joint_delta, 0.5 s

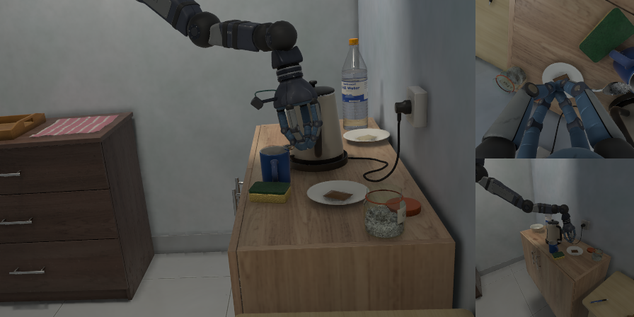R joints -59 47 46 30 -77 -130, 361 474 154, 23 15 -96, -91 38 -15, 0, tips 0 -7 147, 9 0 147, -1 9 147, -9 1 147. Torso joints 493. Base. Camera 1468 452 497, -94 -12 -31, -9 99 -10

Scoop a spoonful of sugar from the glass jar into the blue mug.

R501502496496501503500t500517489i475500483m501475483r524498484 B458467501
